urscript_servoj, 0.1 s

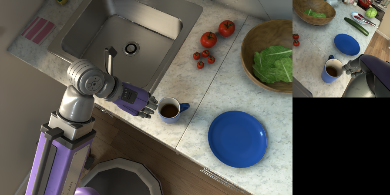R joints 43 121 16 -26 -107 77, 358 -378 195, 26 5 -96, -59 -79 -20, 93, tips 15 -10 122, 21 103 119, 4 105 123, -13 105 119, -28 102 98. Torso joints 570. Camera 119 -431 858, 33 4 -94, -24 -96 -13
servoj([0.7567, 2.1071, 0.016, -0.4470, -1.8693, 1.3435])
rq_move(0)
set_thumb([0.015, -0.010, 0.122])
set_index([0.021, 0.103, 0.119])
set_middle([0.004, 0.105, 0.123])
set_ring([-0.013, 0.105, 0.119])
set_little([-0.028, 0.102, 0.098])
set_torso([0.570])

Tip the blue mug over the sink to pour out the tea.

servoj([0.7094, 2.0555, 0.012, -0.5907, -1.8792, 1.6338])
